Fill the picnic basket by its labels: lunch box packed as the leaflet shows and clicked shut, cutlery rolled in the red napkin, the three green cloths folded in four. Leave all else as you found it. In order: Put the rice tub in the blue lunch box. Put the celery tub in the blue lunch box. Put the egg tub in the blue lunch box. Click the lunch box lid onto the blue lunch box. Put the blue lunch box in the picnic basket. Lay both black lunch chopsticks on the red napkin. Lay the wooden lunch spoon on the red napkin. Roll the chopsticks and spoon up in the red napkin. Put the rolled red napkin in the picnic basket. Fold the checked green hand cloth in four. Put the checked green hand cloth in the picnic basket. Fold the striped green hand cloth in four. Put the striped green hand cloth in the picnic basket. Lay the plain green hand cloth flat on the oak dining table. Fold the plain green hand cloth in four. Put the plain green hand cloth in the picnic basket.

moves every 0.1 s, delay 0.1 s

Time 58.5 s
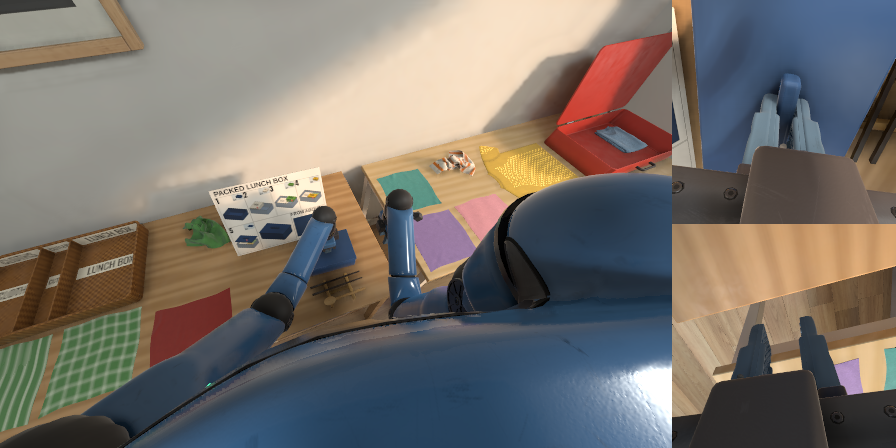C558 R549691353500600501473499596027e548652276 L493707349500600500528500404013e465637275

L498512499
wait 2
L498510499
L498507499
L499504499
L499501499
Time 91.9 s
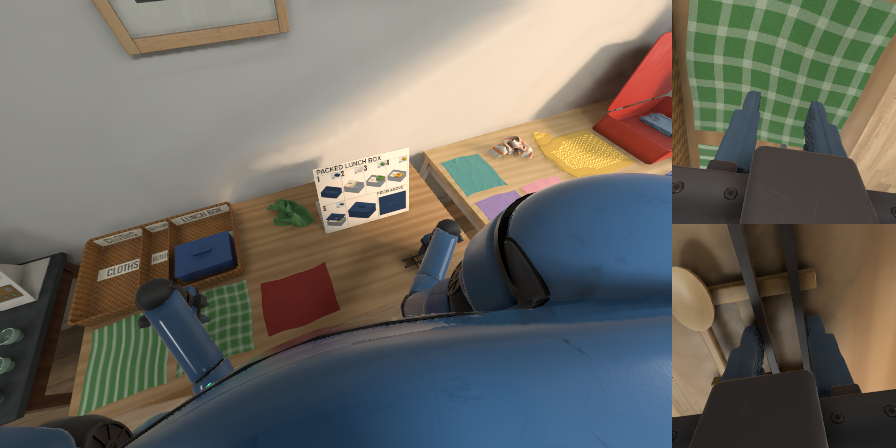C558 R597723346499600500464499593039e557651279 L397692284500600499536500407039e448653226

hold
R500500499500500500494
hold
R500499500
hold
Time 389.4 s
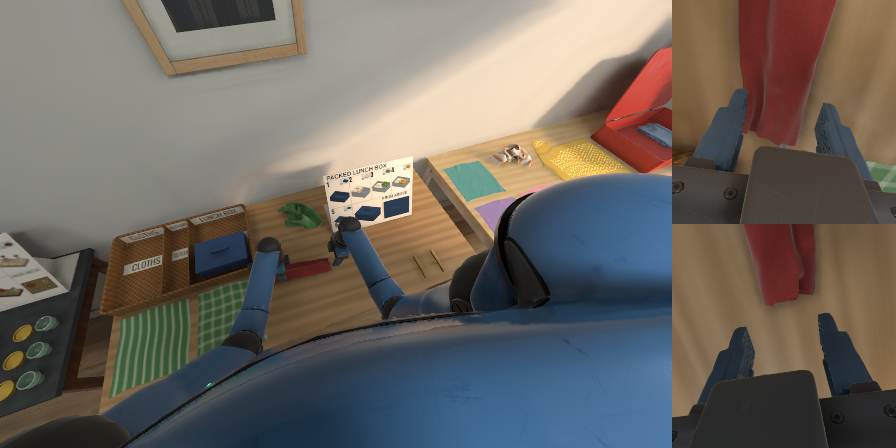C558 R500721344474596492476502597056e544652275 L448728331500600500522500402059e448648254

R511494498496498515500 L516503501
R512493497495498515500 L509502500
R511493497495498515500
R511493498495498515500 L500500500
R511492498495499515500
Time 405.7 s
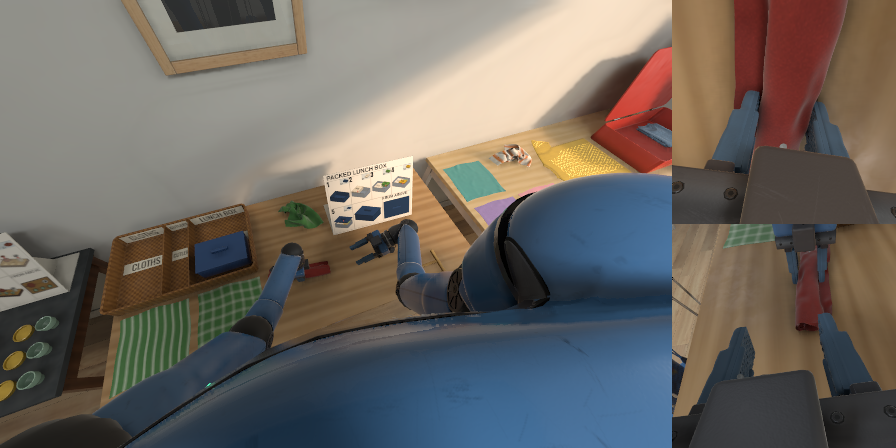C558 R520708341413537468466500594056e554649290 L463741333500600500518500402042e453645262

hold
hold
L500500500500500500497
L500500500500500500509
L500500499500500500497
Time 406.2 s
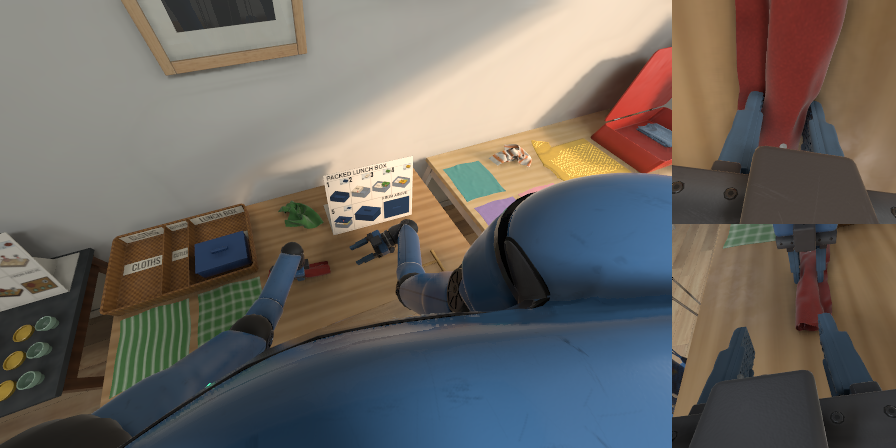C558 R520708341413537468466500594056e554649290 L463741333500600499518500402036e453645263

hold
L500500500
L500500500500500500496
L500500500500500500509
hold
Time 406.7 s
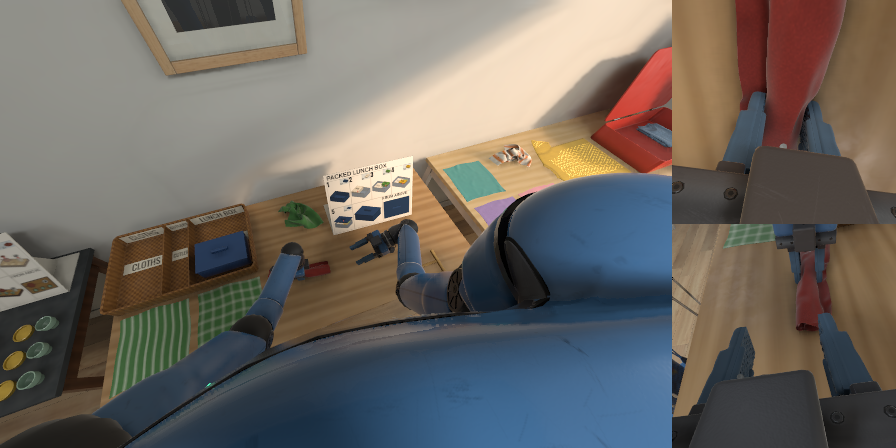C558 R520708341413537468466500594056e554649290 L463741333500600500518500402032e453645263

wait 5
L500500500500500500497
hold
hold
L500500500500500500496
L500500500500500500509
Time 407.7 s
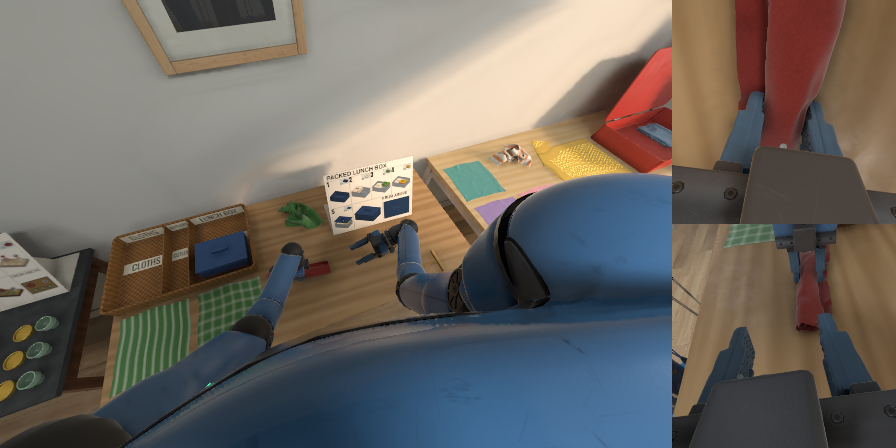C558 R520708341413537468466500594056e554649290 L463741333500600500518500402030e453645263

L500500500500500500497
hold
hold
L500500500500500499497
hold
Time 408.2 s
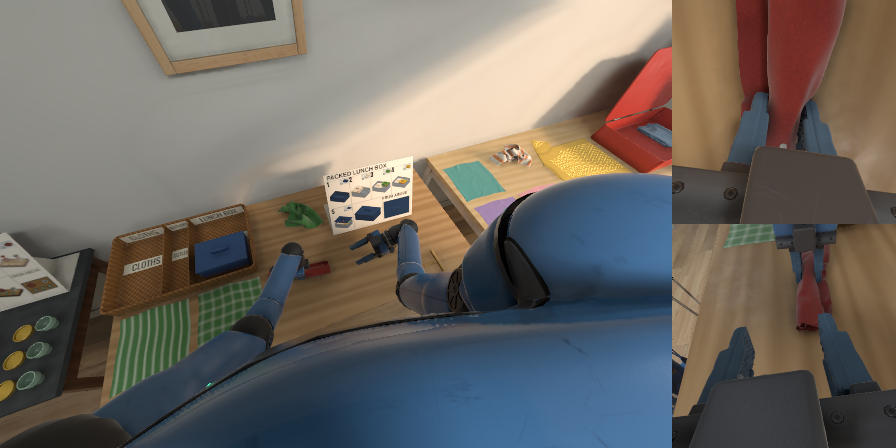C558 R520708341413537468466500594056e554649290 L463741333500600500518500402028e453645263

L499500499500500500497
hold
L500500500
L500500500500500500497
L500500500500500500497
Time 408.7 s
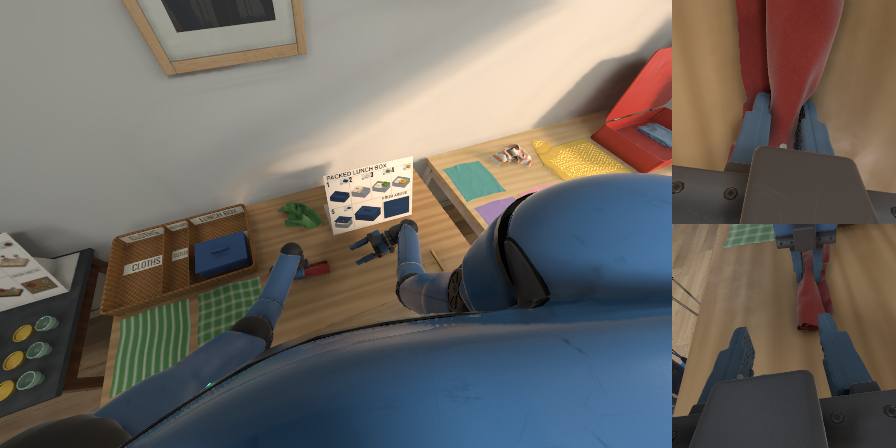C558 R520708341413537468466500594056e554649290 L463741333500600500518500402025e453645263

L500500500500500500490
L500500500500500500490
L500500500500500500505
hold
hold
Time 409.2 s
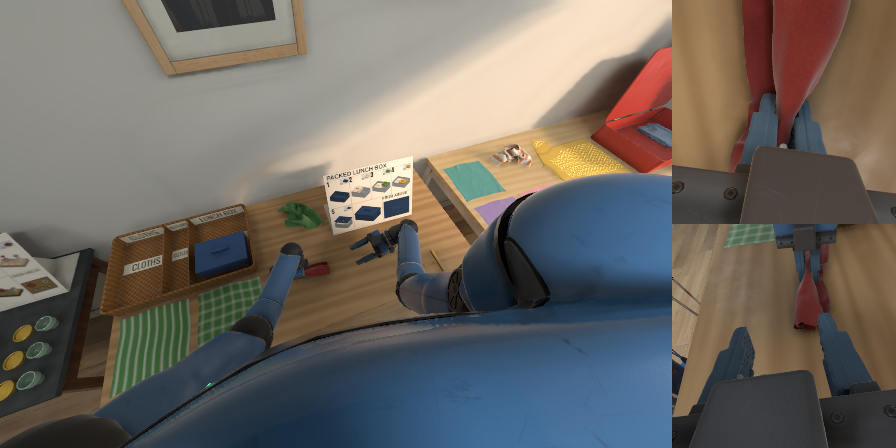C558 R520708341413537468466500594056e554649290 L463741333500600500518500402015e453645263

hold
hold
L500500500500500500497
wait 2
L500500499500500500496
L500500499500500500509
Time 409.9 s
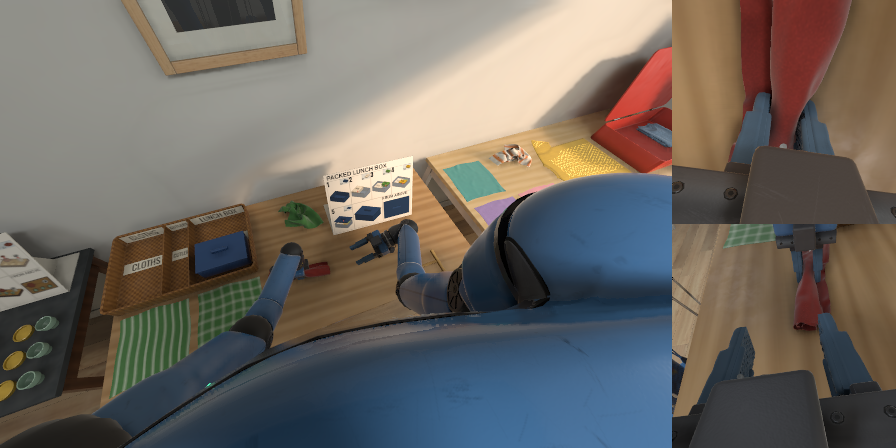C558 R520708341413537468466500594056e554649290 L463741333500600500518500402020e453645262

L500500500500500500497
hold
hold
L500500500500500500496
L500500500500500500497
L500500500500500500503
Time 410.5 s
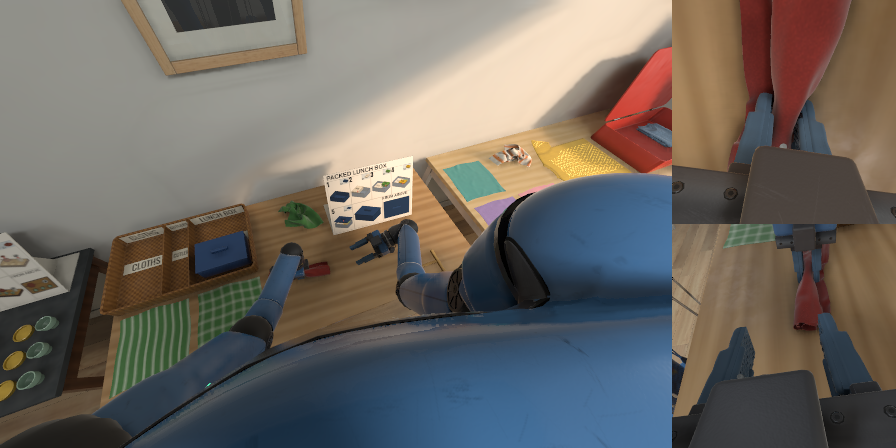C558 R520708341413537468466500594056e554649290 L463741333500600500518500402017e453645262

hold
L500500500500500500497
hold
L500500499500500500497
hold
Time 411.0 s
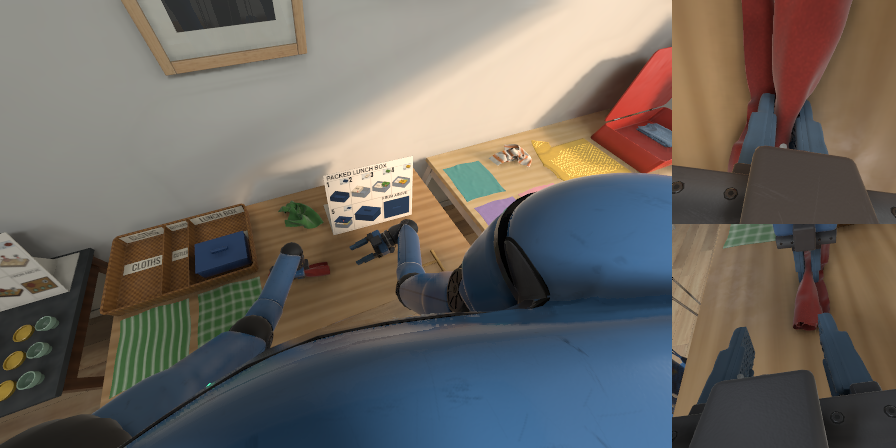C558 R520708341413537468466500594056e554649290 L463741333500600500518500402017e453645262

hold
hold
hold
hold
hold
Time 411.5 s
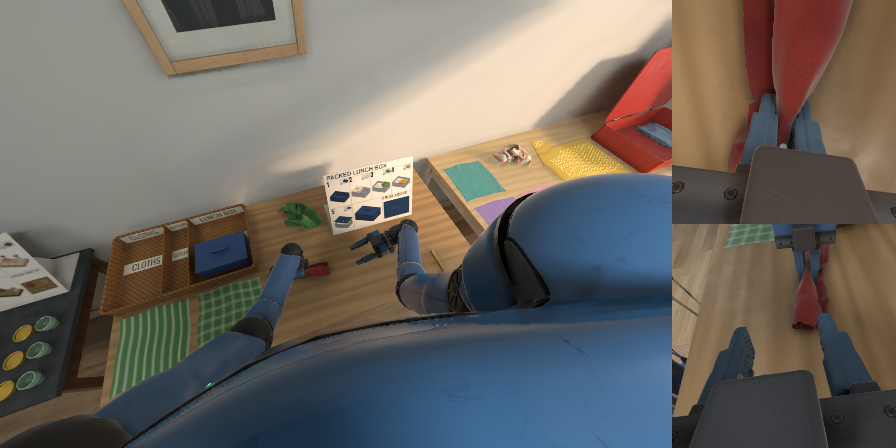C558 R520708341413537468466500594056e554649290 L463741333500600500518500402015e453645262

hold
hold
hold
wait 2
L500497500
L500495500
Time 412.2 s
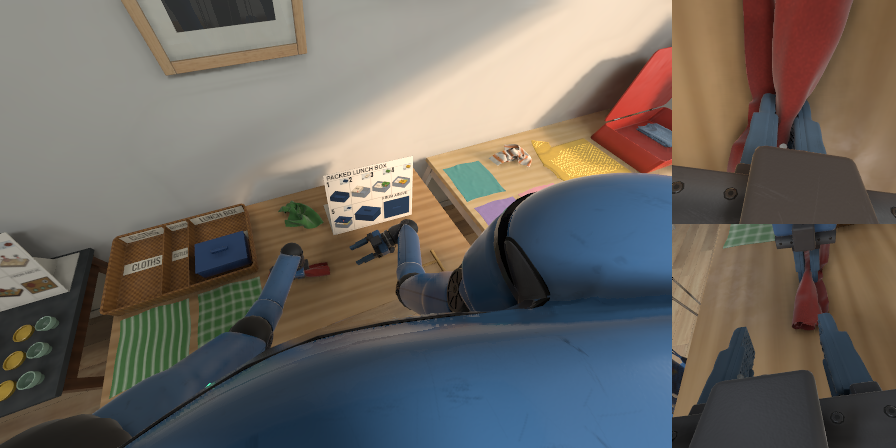C558 R520708341413537468466500594056e554649290 L463740333500600500518500402015e453645262

L500493501500500500497
L500491500500500500496
L500490500499500500509
L500490500
L500489500500500500497
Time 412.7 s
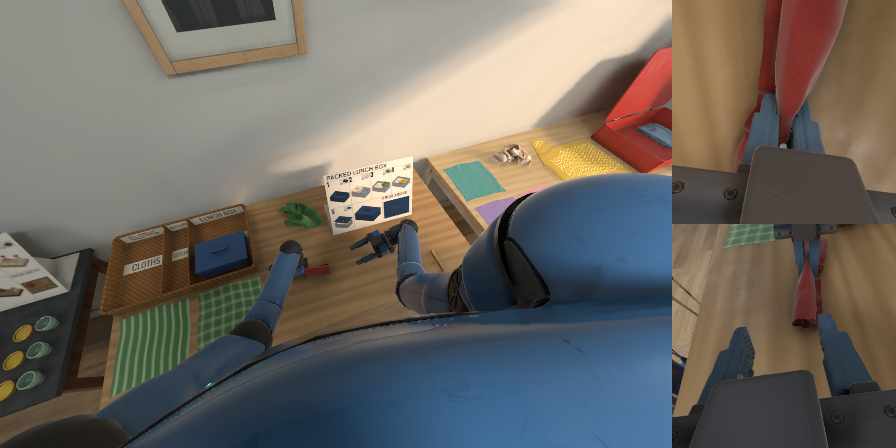C558 R520708341413537468466500594056e554649290 L463736333500600499518499402014e452646260

L500490499
L500490500
L500490500500500500509
L500490500
L500491500500500500509
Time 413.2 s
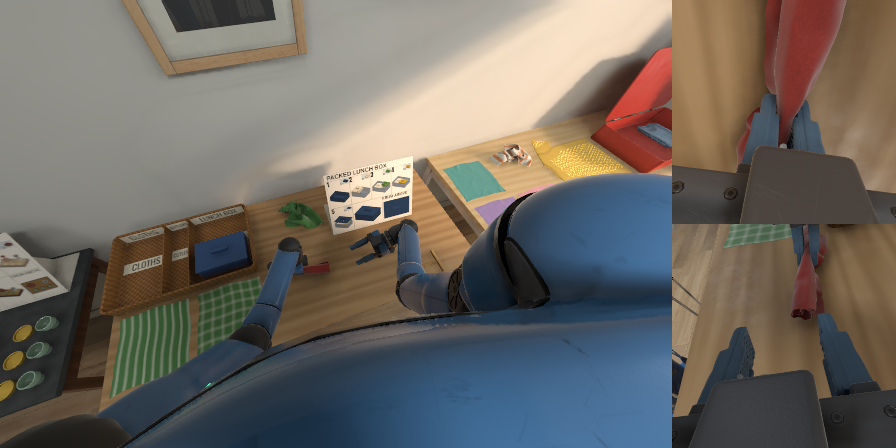C558 R520708341413537468466500594056e554649290 L463730333500600500518500402014e452647257

L500493500
L500494500
hold
hold
hold
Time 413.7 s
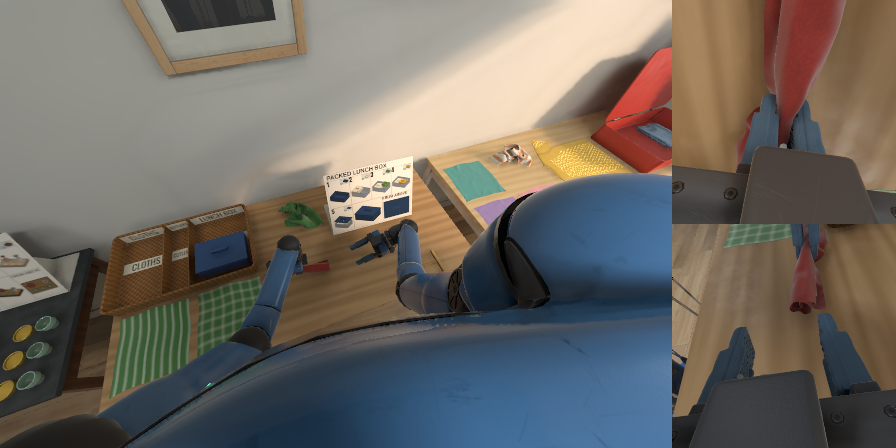C558 R520708341413537468466500594056e554649290 L463728333500600500518500402014e452647257

hold
L500499500
hold
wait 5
R498496500500501500500 L496495502500498500500
R495492500500502500497 L492490503500496500500
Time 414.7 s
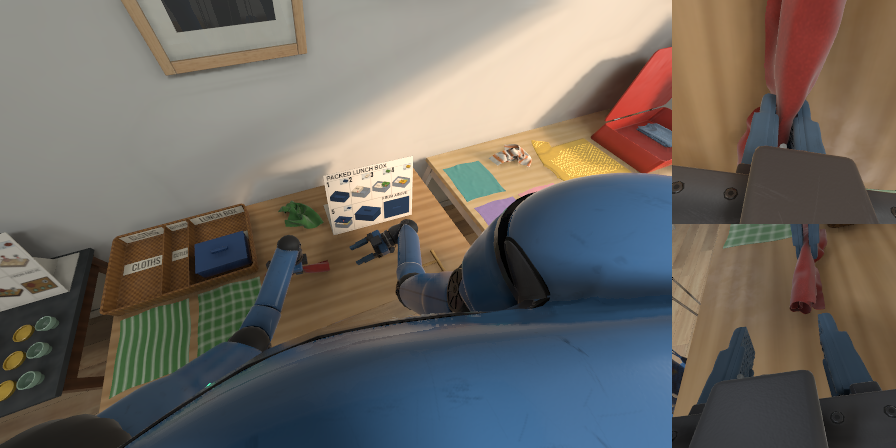C558 R519707341413537468466500594056e554649290 L463727333500600500519500402014e452647256

R494491499500503500500 L489488504500494500500
R493490500500503500500 L488487504500492500500
R493489500500503500500 L487485504500491500500
R493488500500504500500 L487484505500491500500
R492488499500504500500 L486484506500490500500
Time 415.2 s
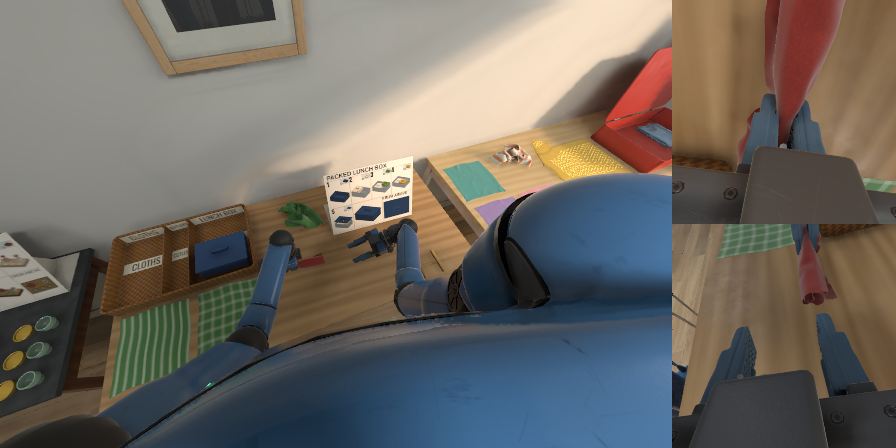C558 R516703341412538473470500596053e553650284 L457721335501600500530500405014e450647257

R492487500500504501496 L486484506500490500500
R492488500500504501500 L486484506500490501500
R492488500500504500500 L486485505499490501500
R493489500500504500500 L487486505499491500500
R494489500500503501500 L488487505500492500500
